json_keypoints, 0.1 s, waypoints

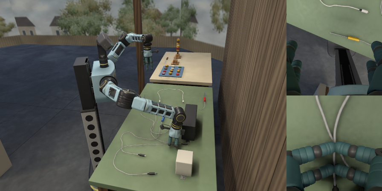R 413 -527 -4, -15 5 -99, 35 94 -1, 0, tips 19 -5 111, 19 7 112, -19 7 109, -19 -7 109. L 393 120 276, 0 0 -100, 0 -100 0, 112, tips 19 66 131, 19 -66 131, -19 -66 131, -19 66 131. Base. Camera 130 -1472 853, 12 88 -47, 99 -16 -5
{"right": {"points": [431.5, -533.1, 113.9, 409.6, -536.4, -4.4, 416.5, -517.6, -4.5], "thumb": [18.6, -4.5, 111.3], "index": [18.6, 6.9, 111.8], "middle": [-18.6, 6.6, 108.5], "ring": [-18.6, -7.2, 108.5]}, "left": {"points": [392.9, 119.9, 396.0, 392.8, 53.9, 276.0, 392.7, 185.6, 275.9], "thumb": [18.6, 66.1, 131.0], "index": [18.6, -66.1, 131.1], "middle": [-18.6, -66.1, 131.1], "ring": [-18.6, 66.1, 131.0]}, "base": [0.0, 0.0, 0.000]}

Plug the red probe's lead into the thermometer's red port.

{"right": {"points": [430.0, -533.6, 108.9, 407.5, -535.9, -9.4, 414.5, -517.2, -9.4], "thumb": [18.6, 14.7, 89.9], "index": [18.6, -19.2, 79.3], "middle": [-18.6, -15.7, 83.5], "ring": [-18.6, 16.0, 83.0]}, "left": {"points": [393.1, 118.9, 396.2, 393.0, 52.9, 276.2, 392.8, 184.6, 276.1]}}
